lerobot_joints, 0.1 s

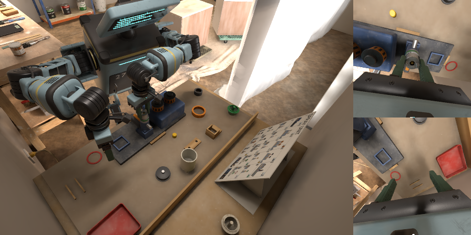R joints 147 42 -106 75 -71 99 131, 577 -317 234, 0 0 -100, 99 -17 0, 88. L joints 138 -6 -93 74 110 -91 92, 457 -112 179, 1 0 -100, 19 -98 0, 35. Torso joints 393. Base. Camera 1027 -373 835, -53 42 -74, 57 82 5
{"right_j1.pos": 146.5, "right_j2.pos": 41.8, "right_j3.pos": -106.1, "right_j4.pos": 75.2, "right_j5.pos": -70.8, "right_j6.pos": 98.7, "right_j7.pos": 131.4, "right_grip.pos": 80, "left_j1.pos": 137.8, "left_j2.pos": -6.4, "left_j3.pos": -93.0, "left_j4.pos": 74.4, "left_j5.pos": 109.8, "left_j6.pos": -90.6, "left_j7.pos": 91.5, "left_grip.pos": 31, "t1.pos": 393.3, "forward.pos": 0.0, "left.pos": 0.0, "turn_left.pos": 0.0}

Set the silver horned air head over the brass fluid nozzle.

{"right_j1.pos": 146.5, "right_j2.pos": 41.8, "right_j3.pos": -106.1, "right_j4.pos": 75.2, "right_j5.pos": -70.8, "right_j6.pos": 98.7, "right_j7.pos": 131.4, "right_grip.pos": 80, "left_j1.pos": 137.8, "left_j2.pos": -6.4, "left_j3.pos": -93.0, "left_j4.pos": 74.4, "left_j5.pos": 109.8, "left_j6.pos": -90.6, "left_j7.pos": 91.5, "left_grip.pos": 45, "t1.pos": 393.3, "forward.pos": 0.0, "left.pos": 0.0, "turn_left.pos": 0.0}
